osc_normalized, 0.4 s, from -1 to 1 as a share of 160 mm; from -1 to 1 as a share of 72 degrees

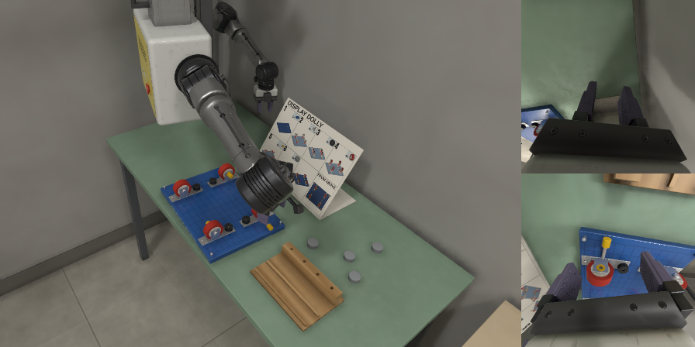R 220 -365 115, -4 7 -100, -84 -55 0, 93. L 420 210 149, 0 0 -100, 98 -17 0, 36. Base. Camera -208 -1216 1052, 31 71 -63, 93 -36 6

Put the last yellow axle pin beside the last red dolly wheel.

[-0.023, 0.130, 0.003, -0.026, -0.032, 0.561, -1.00, 0.000, 0.000, 0.000, 0.000, 0.000, 0.000, 0.23, 0.000, 0.000, 0.000]
